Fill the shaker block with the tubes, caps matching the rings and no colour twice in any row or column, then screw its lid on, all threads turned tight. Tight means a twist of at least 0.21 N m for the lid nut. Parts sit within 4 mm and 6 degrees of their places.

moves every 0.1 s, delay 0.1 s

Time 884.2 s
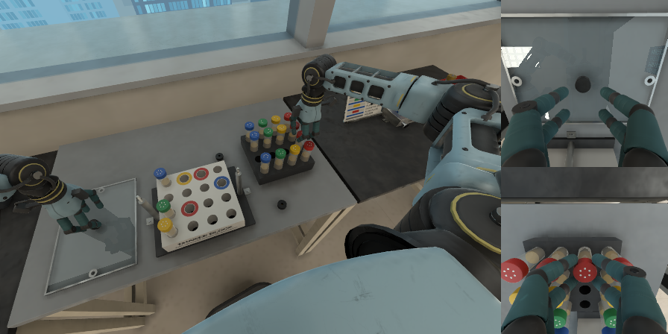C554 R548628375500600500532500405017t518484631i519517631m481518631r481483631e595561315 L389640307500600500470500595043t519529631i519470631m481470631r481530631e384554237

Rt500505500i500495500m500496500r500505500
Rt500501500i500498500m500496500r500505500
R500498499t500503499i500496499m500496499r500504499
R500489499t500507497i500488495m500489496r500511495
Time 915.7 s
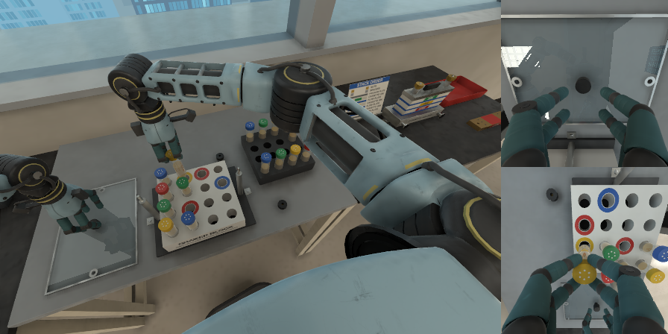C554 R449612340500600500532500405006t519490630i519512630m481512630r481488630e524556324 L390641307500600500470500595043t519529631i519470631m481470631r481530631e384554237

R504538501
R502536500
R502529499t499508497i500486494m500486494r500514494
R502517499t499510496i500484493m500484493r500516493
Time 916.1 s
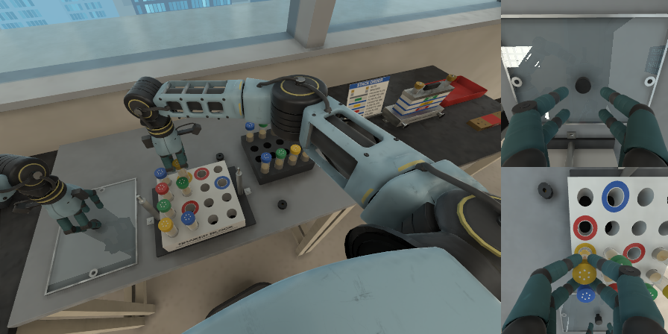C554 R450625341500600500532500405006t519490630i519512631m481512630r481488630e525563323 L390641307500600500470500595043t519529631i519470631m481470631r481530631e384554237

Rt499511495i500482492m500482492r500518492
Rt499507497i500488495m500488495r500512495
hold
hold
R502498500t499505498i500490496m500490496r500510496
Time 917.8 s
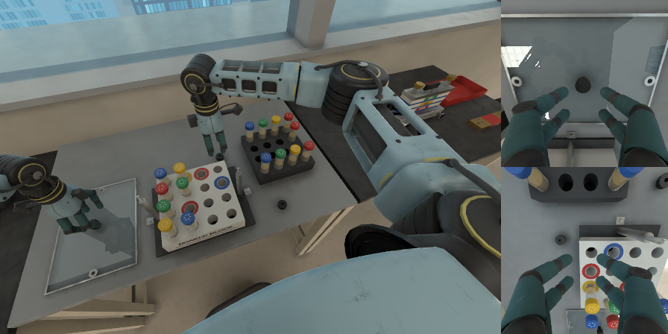C554 R479618355500600500532501405033t518475631i519525631m481525631r481475631e550559330 L390640307500600500470500595043t519529631i519470631m481470631r481530631e384554237

R564502531
R564502531
R563502530
R563501530
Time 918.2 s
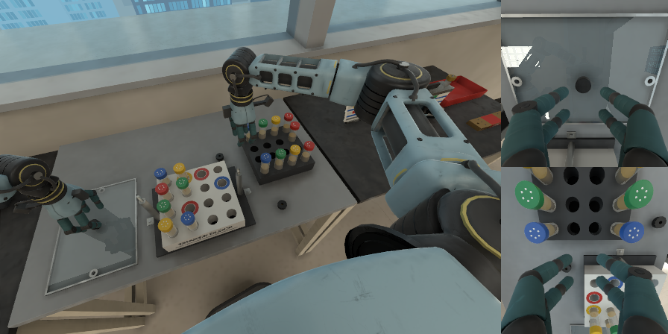C554 R500619365499600500532500405033t518476631i519525631m481525631r481475631e566558328 L389641307500600500470500595043t519529631i519470631m481470631r481530631e384554237

R563502530
R563502530
R563502530
R561502530
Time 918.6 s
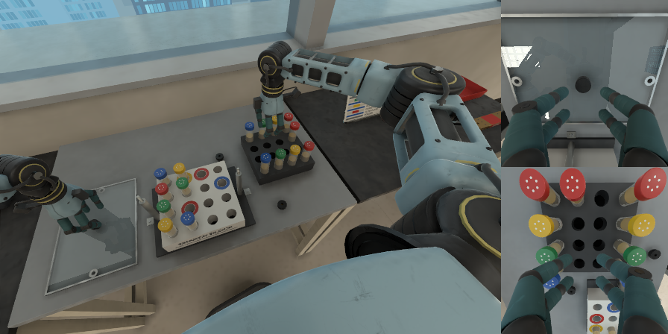C554 R521620376499600500532500405033t518476631i519525631m481525631r481475631e578559325 L389641307500600500470500595043t519529631i519470631m481470631r481530631e384554237

R558501529
R549501524
R537500517
R522500509
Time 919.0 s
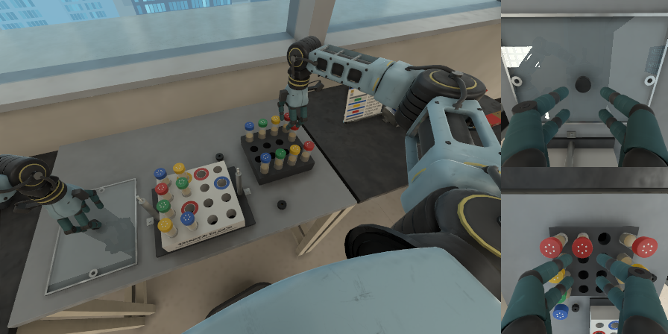C554 R540620385499600500532500405033t518476631i519525631m481525631r481475631e584559322 L389641307500600500470500595043t519529631i519470631m481470631r481530631e384554237

hold
R503499500
hold
R500499499
hold
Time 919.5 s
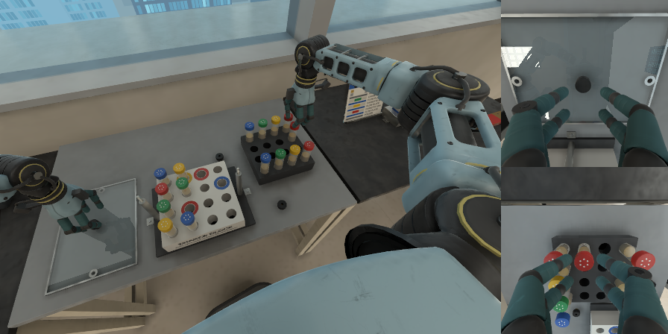C554 R544620387500600500532500405033t518476631i519525631m481525631r481475631e585559322 L389641307500600500470500595043t519529631i519470631m481470631r481530631e384554237

R500504499t500505500i500495500m500495500r500505500
R501513500
R501520500t500505500i500495500r500505500
R501521500t500505500i500495500m500495500r500505500
R501515499t500505500i500495500m500495500r500505500
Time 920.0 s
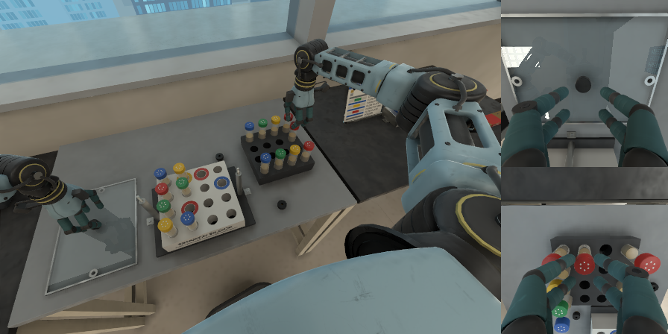C554 R544624387500600500532500405024t518480631i519520631m481521631r481480631e585560322 L389641307500600500470500595043t519529631i519470631m481470631r481530631e384554237

R500509499t500505500i500495500r500505500
Rt500505500i500495500m500495500r500505500
Rt500505500i500495500m500496500r500505500
Rt500501500i500499500m500501500r500502500
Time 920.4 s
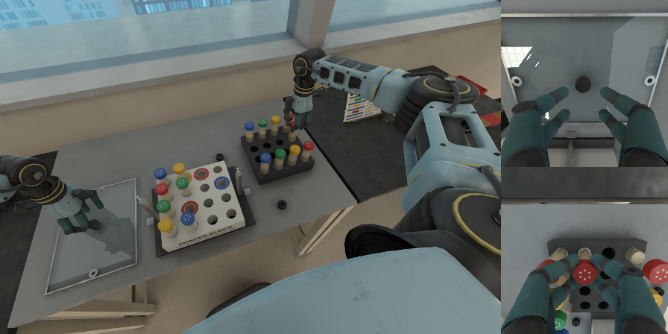C554 R544628387500600500532500405013t518486631i519515631m481516631r481485631e584562322 L389641307500600500470500595043t519529631i519470631m481470631r481530631e384554237

Rt500504498i500492497m500493497r500507497
R500494498t500509496i500485493m500485494r500514494
R500483498t500513494i500480490m500480491r500519491
R499468497
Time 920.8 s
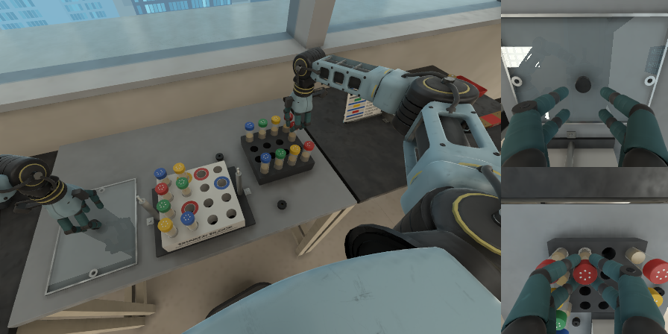C554 R544628387500600500532500405008t519488631i519513631m481515631r481487631e584562322 L389641307500600500470500595043t519529631i519470631m481470631r481530631e384554237

R496456495t500510495i500483492
R487457487
R474468476e501488501
R461482465e498492501
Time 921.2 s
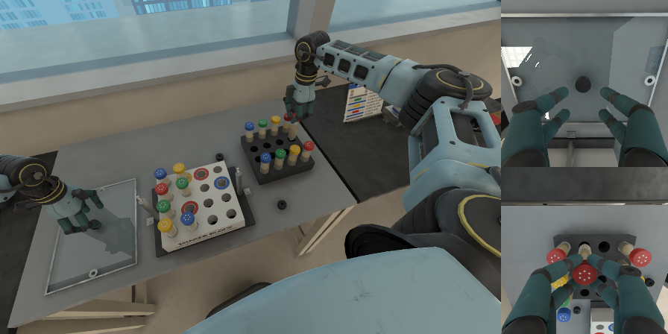C554 R542615385500600501532501405005t519490629i519511630m481513630r481487630e586557321 L389641307500600500470500595043t519529631i519470631m481470631r481530631e384554237

R452492457e495495503
R447497453
R446499451
R445499450
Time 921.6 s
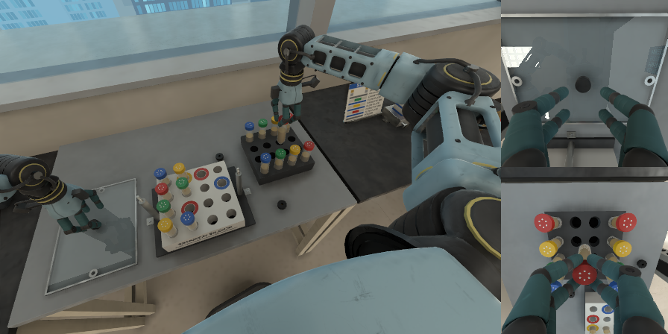C554 R529612374500600501532501405004t519491629i519511630m481513630r481487630e585556322 L389641307500600500470500595043t519529631i519470631m481470631r481530631e384554237

R445499450
R445499450
R445500450
R446500451e464499512
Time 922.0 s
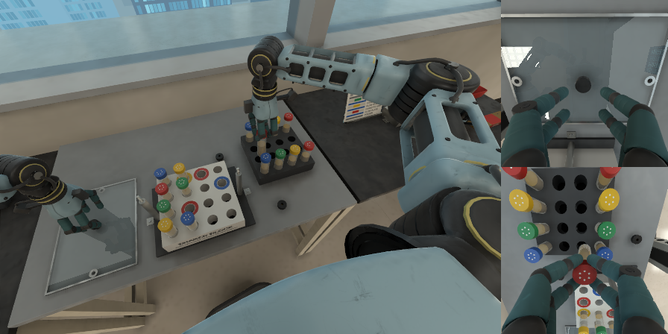C554 R510611358500600501532501405004t519491629i519511630m481513630r481487630e579556325 L389641307500600500470500595043t519529631i519470631m481470631r481530631e384554237

R446499451e460498511
R446499451e456498510
R446499451e452499508
R446499451
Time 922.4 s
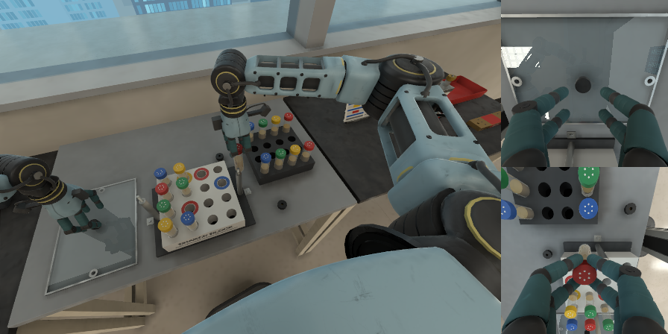C554 R492611342501600501532500405004t519491629i519511630m481513630r481487630e567556328 L389641307500600500470500595043t519529631i519470631m481470631r481530631e384554237

R446499451
R447499451
R449499452
R454499458
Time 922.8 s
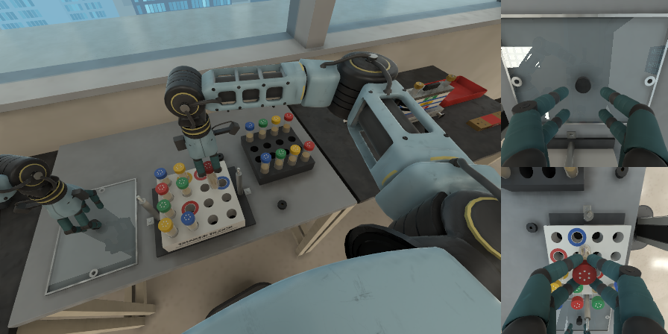C554 R473611327501600501532500405004t519491629i519511630m481513630r481487630e549556330 L390641307500600500470500595043t519529631i519470631m481470631r481530631e384554237

R463499466
R475500477
R488500487
hold
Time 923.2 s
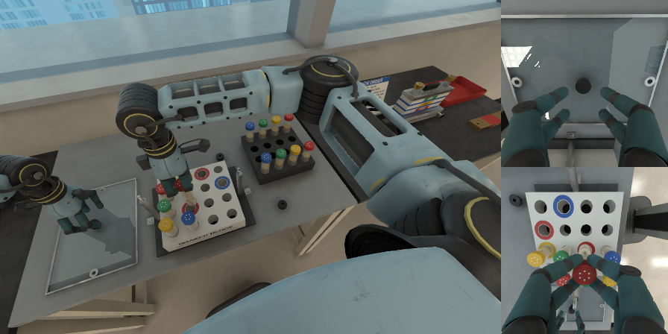C554 R459611315501600500532500405004t519491629i519511630m481513630r481487630e535556327 L390641307500600500470500595043t519529631i519470631m481470631r481530631e385554237

hold
hold
hold
R502509500
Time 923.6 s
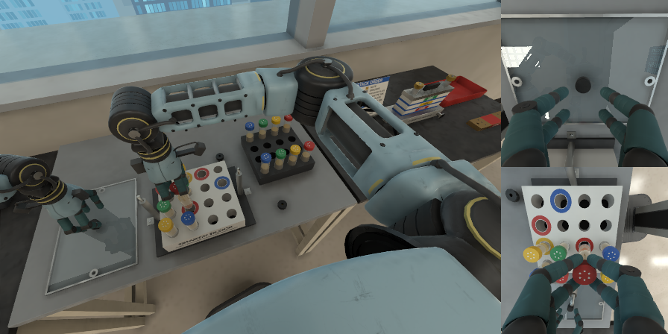C554 R458611314500600500532500405004t519491629i519511630m481513630r481487630e533556327 L390641307500600500470500595043t519529631i519470631m481470631r481530631e384554237

R502519501
R503532501
R503538501
R503536500
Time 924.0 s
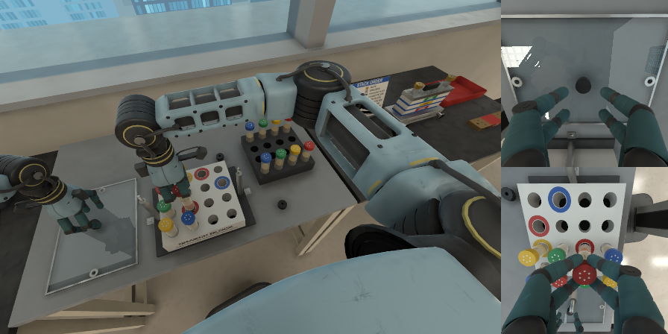C554 R458618314500600500532500405004t519491629i519511630m481513630r481487630e533560327 L390641307500600500470500595043t519529631i519470631m481470631r481530631e384554237

R502528499
R502517499
R502508499
hold
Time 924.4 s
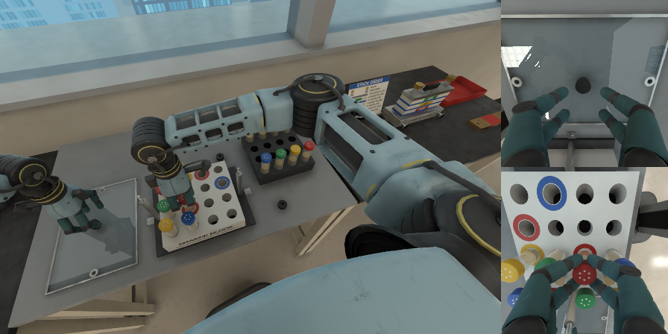C554 R459627314500600500532500405004t519491629i519511630m481513630r481487630e533563327 L390641307500600500470500595043t519529631i519470631m481470631r481530631e384554237

hold
hold
R502498500t499507497i500486494m500486494r500515493
R502495500t499498500i500497498m500496498r500504497
R502486500t499489502i500509501m500507501r500493500
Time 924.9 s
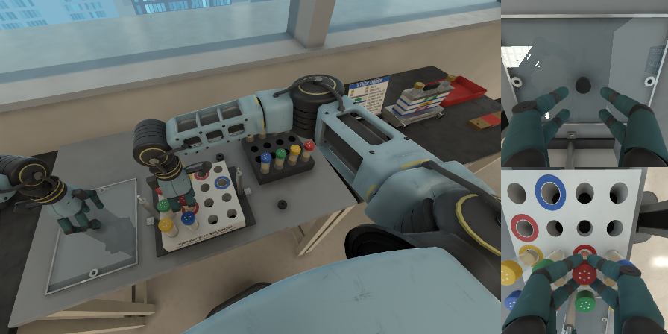C554 R459627314500600500532500405005t519490629i519511630m481513630r481487630e534563327 L390641307500600500470500595043t519529631i519470631m481470631r481530631e384554237

R504476501t499486502i500513501m500511501r500489501
R512470507t499486501i500514501m500512501r500489501
R524469514t500492501
R538475523t500498500i500504500m500504500r500497500
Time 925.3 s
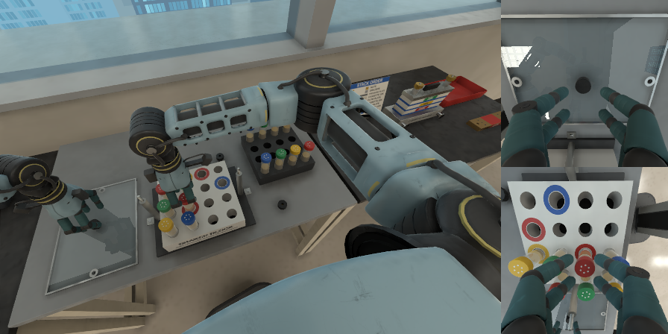C554 R461620315500600500532500405031t518476631i519523631m481523631r481477631e535561327 L390641307500600500470500595043t519529631i519470631m481470631r481530631e385554237

R550482530i500501500m500501500
R557488535i500499500
R560492537m500499500
R560495537
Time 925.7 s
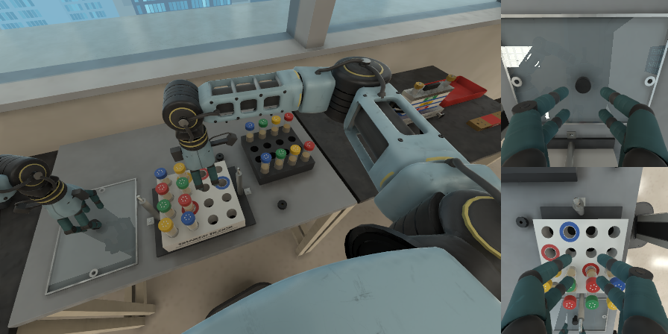C554 R476614325499600500532501405034t518475631i519525631m481525631r481475631e550557330 L390641307500600500470500595043t519529631i519470631m481470631r481530631e384554237

R560497537
R560499537e554497490
R560501537e550497487
R557509535
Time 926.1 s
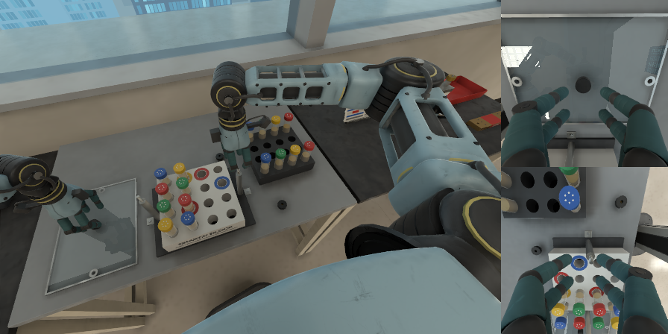C554 R496613337499600500532500405033t518475631i519525631m481524631r481475631e570557328 L389641307500600500470500595043t519529631i519470631m481470631r481530631e384554237

R552516532
R543521525
R532519519
R519512510
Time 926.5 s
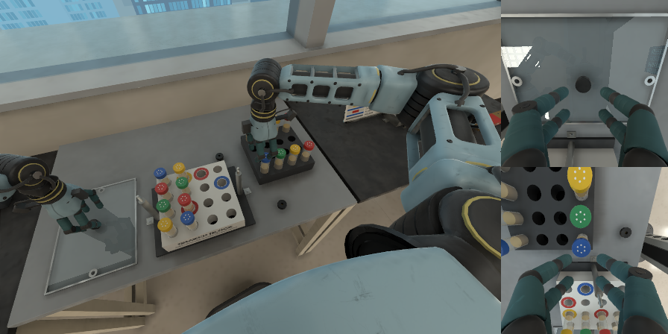C554 R513619348499600500532500405033t518475631i519525631m481524631r481475631e585558322 L389640307500600500470500595043t519529631i519470631m481470631r481530631e384554237

hold
R502501500
hold
hold
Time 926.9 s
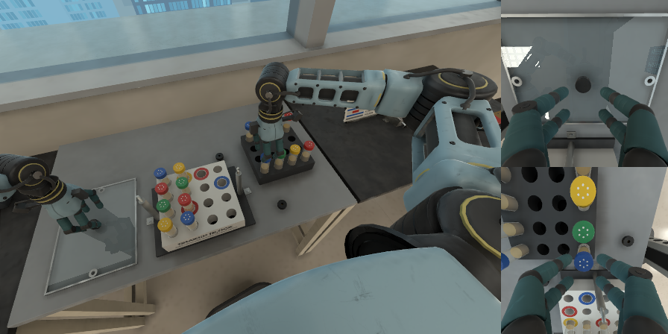C554 R516620350500600500532500405033t518475631i519525631m481524631r481475631e587558321 L389640307500600500470500595043t519529631i519470631m481470631r481530631e384554237

hold
hold
R499499499
hold
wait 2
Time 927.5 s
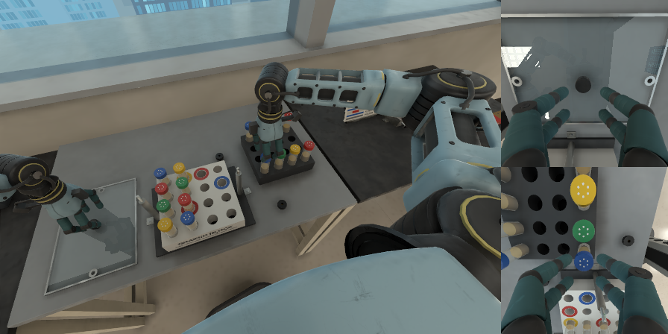C554 R515620350500600500532500405033t518475631i519525631m481524631r481475631e586558321 L389640307500600500470500595043t519529631i519470631m481470631r481530631e384554237

R500500499
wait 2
R501509499t500505500i500496500m500495500r500505500
R502517500
R502522500t500505500i500496500r500505500
R501519500t500505500i500496500m500495500r500505500
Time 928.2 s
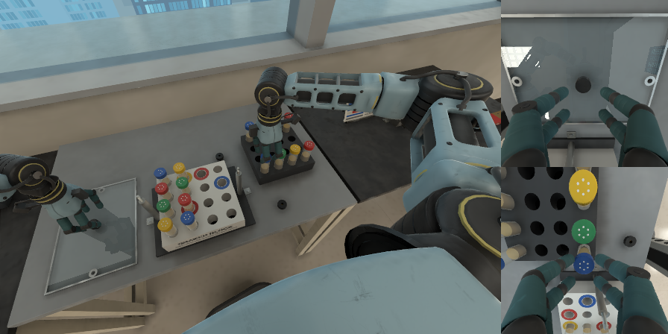C554 R516624350500600500532500405026t518479631i519522631m481521631r481479631e586559321 L389640307500600500470500595043t519529631i519470631m481470631r481530631e384554237

R501512499t500505500i500496500m500496500r500505500
Rt500505500i500496500m500496500r500505500
Rt500505500i500496500m500496500r500505500
R500500499t500505500i500496500m500496500r500505500
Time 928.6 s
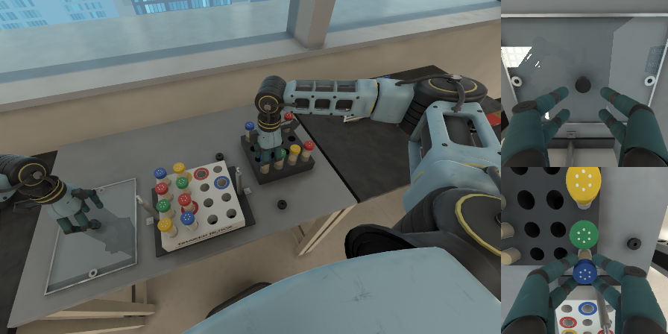C554 R516628350500600500532500405016t518485631i519517631m481516631r481484631e586561321 L389640307500600500470500595043t519529631i519470631m481470631r481530631e384554237

Rt500501500i500496500m500501500r500505500
R500499499t500503499i500497499m500497499r500503499
R500490499t500507497i500490496m500489496r500509496
R500477499t500512494i500483492m500481492r500516492
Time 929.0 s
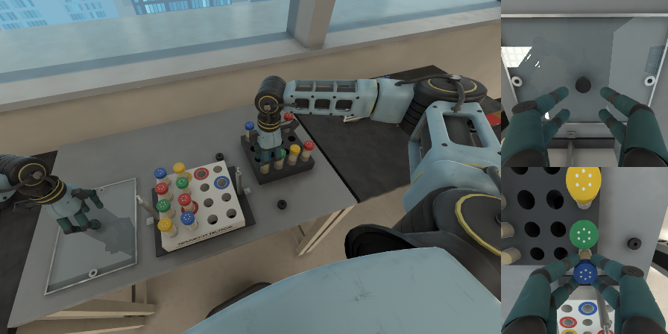C554 R516628350500600500532500405013t518487631i519516631m481516631r481487631e586561321 L389640307500600500470500595043t519529631i519470631m481470631r481530631e384554237

R499459498t500513494i500481491m500480491r500518491
R496446495i500483492m500482492
R487440489t500510496m500483492r500516493e490480505 Le501502502
R477441482i500484493e481479509
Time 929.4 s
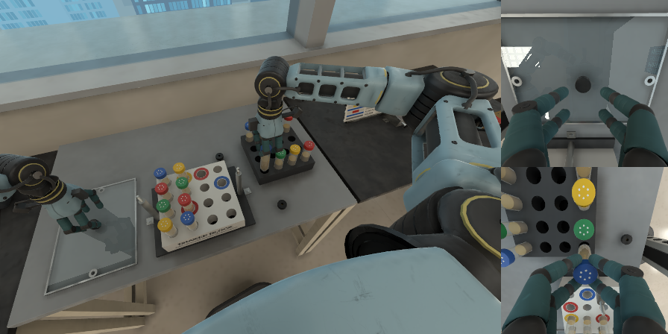C554 R515614349500600501532501405008t519489630i519513630m481512630r481489630e586558321 L389640307500600500470500595043t519529631i519470631m481470631r481530631e384554237

R469443476e475478511
R465446473
R460454470
R456465466
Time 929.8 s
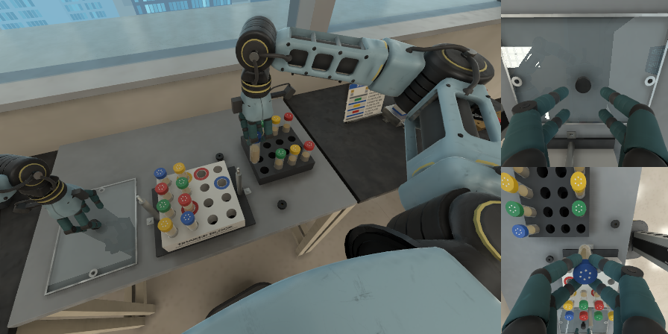C554 R505596342500600501532501405008t519490630i519513630m481512630r481490630e580551324 L389641307500600500470500595043t519529631i519470631m481470631r481530631e384555237

R451482463
R449498461
R452519463
R457535466
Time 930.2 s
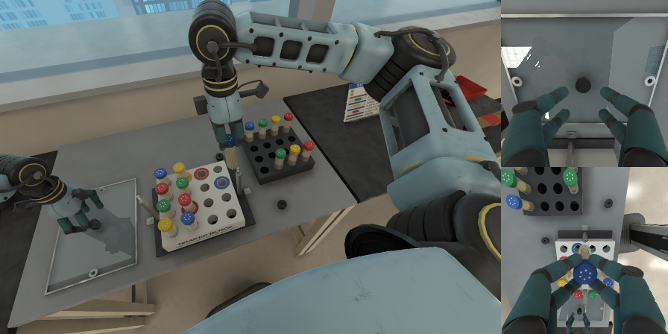C554 R488590331501600501532500405008t519490630i519513630m481512630r481490630e566546328 L389641307500600500470500595043t519529631i519470631m481470631r481530631e384555237

R462546470
R467548473
R473542478
R480532483
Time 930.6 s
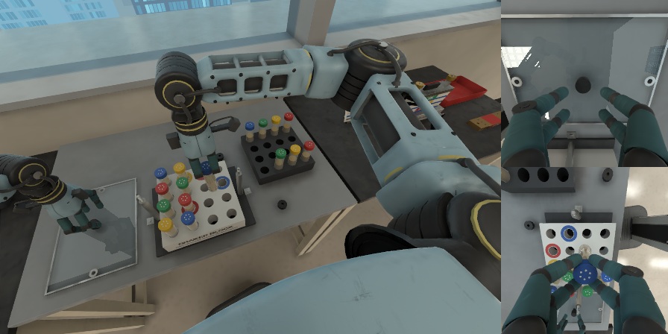C554 R475604321501600500532500405008t520490630i519513630m481512630r481490630e552551330 L390641307500600500470500595043t519529631i519470631m481470631r481530631e384554237

R488519490
hold
hold
hold
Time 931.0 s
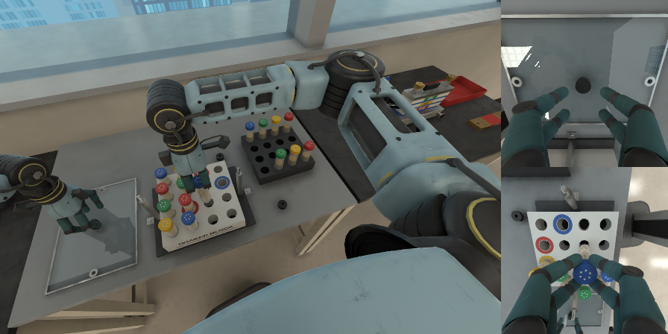C554 R471611318501600500532500405008t520490630i519513630m481512630r481490630e546554330 L390641307500600500470500595043t519529631i519470631m481470631r481530631e384554237

hold
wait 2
R502500500
hold
hold
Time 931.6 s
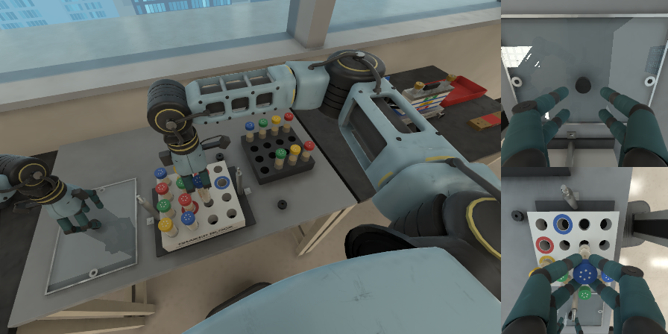C554 R471611318500600500532500405008t520490630i519513630m481512630r481490630e546555330 L390641307500600500470500595043t519529631i519470631m481470631r481530631e384554237

Rt498510496i501484493m501484492r501515492
Ri501484493m501484492r501515492
Ri501484493m501484493r501515493
Ri501484493m501483493r501515493
R502504500i501484493m501483492r501515493
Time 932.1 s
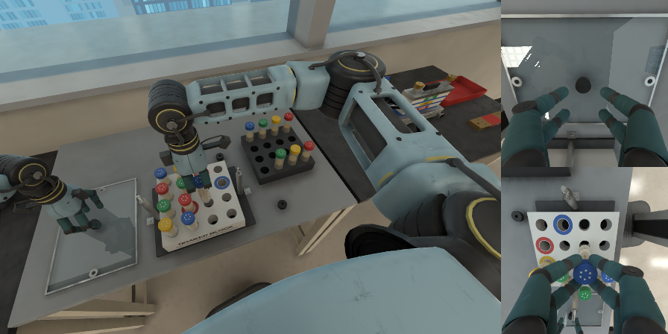C554 R471611318500600500532500405008t519489630i519513630m481512630r481490630e546555330 L390641307500600500470500595043t519529631i519470631m481470631r481530631e384554237

R503513501i501484493m501483492r501515493e501503500
R504525501i501484493m501483492r501515493e502508500
R503536501i501484493m501483492r501515493
R502538500i501484493m501483492r501515493
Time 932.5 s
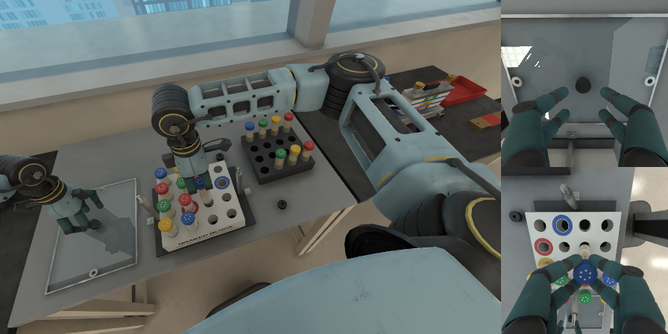C554 R471615318500600500532500405008t519489630i519513630m481512630r481490630e547556330 L390641307500600500470500595043t519529631i519470631m481470631r481530631e384555237

R502534500i501484493m501483492r501515493
R501523499i501484493m501483492r501515493
R501512499i501484493m501483492r501515493
Ri501484493m501483492r501515493
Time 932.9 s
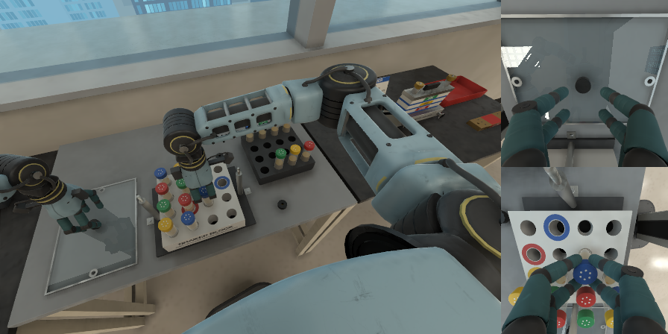C554 R472626319500600500532500405008t519489630i519513630m481512630r481490630e546561329 L390641307500600500470500595043t519529631i519470631m481470631r481530631e384554237

Ri501484493m501483492r501515493
Ri502484493m501483492r502515493
Ri502484493m502483492r502515493
Rt499508497i501488495m501487494r501511495
R501498500t500503499i500496498m500496498r500504498
R501495500t500499500i500501500m500501500r500499500
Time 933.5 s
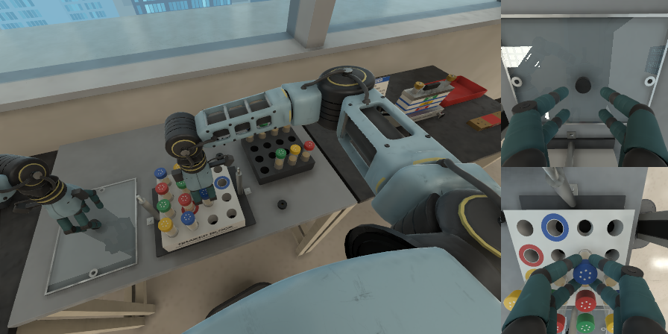C554 R471628318500600500532500405008t519489630i519513630m481513630r481490630e546561329 L390641307500600500470500595043t519529631i519470631m481470631r481530631e384554237

R502487500t500497500i500503500m500503500r500497500
R504477501t500495500i500504500m500505500r500495500
R512468506t500487500i500512500m500511500r500488500
R522465513t499486500i500513500m500513500r500486500
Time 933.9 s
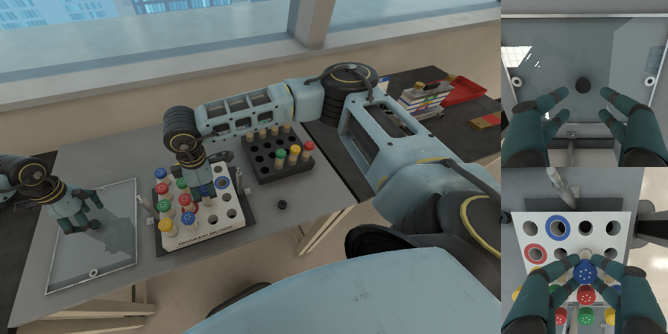C554 R472623319500600500532500405016t519485630i519517630m481516630r481486630e547560329 L390641307500600500470500595043t519529631i519470631m481470631r481530631e384554237

R537470522t500492501i500508501m500507501r500491501
R548479529i500501501r500496501
R555489534m500499501r500500501
R558495536t500501500m500499500
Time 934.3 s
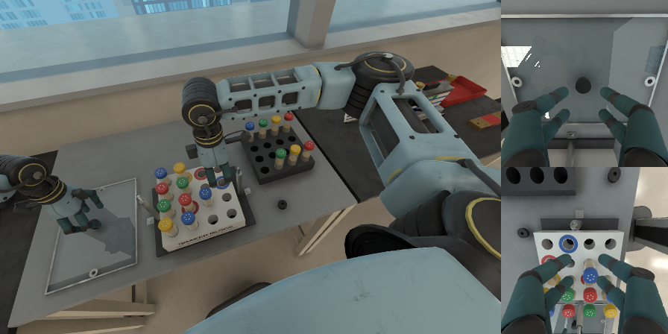C554 R484614326500600500532500405036t519475631i519526631m481525631r481475631e558555330 L390641307500600500470500595043t519529631i519470631m481470631r481530631e384555237

R558499537
R558502536i500499500
R558506536e545501484
R557511535e541501482
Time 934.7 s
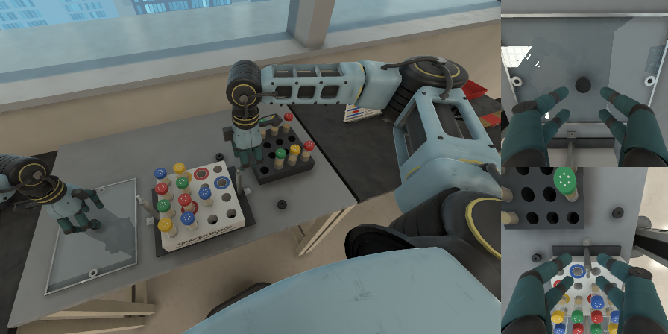C554 R503613338499600500532500405033t519475631i519525631m481524631r481476631e576555326 L389641307500600500470500595043t519529631i519470631m481470631r481530631e384555237

R555515534
R552516532
R543514527
R533511520
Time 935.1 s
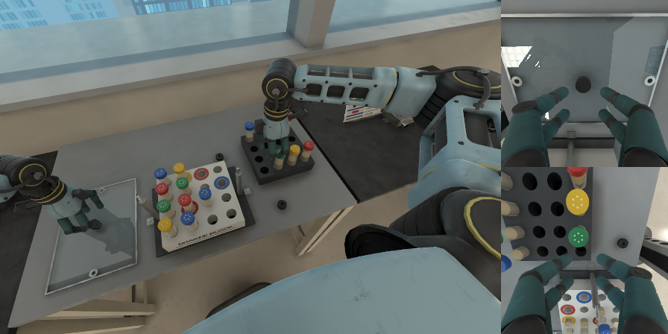C554 R521618350499600500532500405033t519475631i519525631m481524631r481476631e590556319 L389641307500600500470500595043t519529631i519470631m481470631r481530631e384555237

R519506512
hold
hold
hold
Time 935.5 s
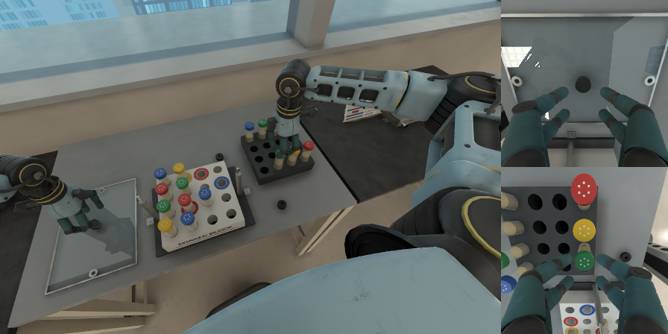C554 R527621354500600500532500405033t519475631i519525631m481524631r481476631e594557316 L389641307500600500470500595043t519529631i519470631m481470631r481530631e384555237

hold
hold
hold
R500499498
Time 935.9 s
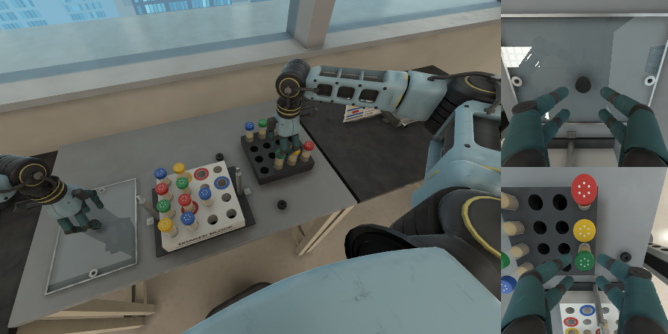C554 R527621354500600500532500405033t519475631i519525631m481524631r481476631e594557316 L389641307500600500470500595043t519529631i519470631m481470631r481530631e384555237

R499499498
hold
hold
hold
